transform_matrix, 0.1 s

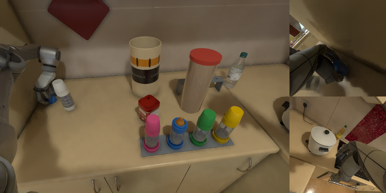R 506 -359 343, 0 0 -100, 25 -97 0, 63, tips 12 11 134, 25 90 136, 7 90 135, -11 43 71. L 516 690 26, 0 1 -100, 100 -1 0, 42, tips 14 -21 134, 26 -80 135, 7 -78 135, -11 -43 68. Base. Head 18 42. Camera 135 27 546, 71 22 -67, 30 -95 0
right matrix: 0.967 0.253 -0.001 0.506 0.253 -0.967 0.000 -0.359 -0.001 0.000 -1.000 0.343; gripper: 0.063; thumb: 0.012 0.011 0.134; index: 0.025 0.090 0.136; middle: 0.007 0.090 0.135; ring: -0.011 0.043 0.071
left matrix: 0.006 1.000 0.003 0.516 1.000 -0.006 0.005 0.690 0.005 0.003 -1.000 0.026; gripper: 0.042; thumb: 0.014 -0.021 0.134; index: 0.026 -0.080 0.135; middle: 0.007 -0.078 0.135; ring: -0.011 -0.043 0.068
base: 0.000 0.000 0.000
head: 0.307 0.734

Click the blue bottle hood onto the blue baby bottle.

right gripper: 0.062; ring: -0.011 0.044 0.070
left matrix: 0.005 1.000 0.004 0.516 1.000 -0.005 0.005 0.690 0.005 0.003 -1.000 0.040; gripper: 0.027; thumb: 0.015 -0.042 0.129; index: 0.025 -0.069 0.133; middle: 0.007 -0.068 0.132; ring: -0.011 -0.044 0.066
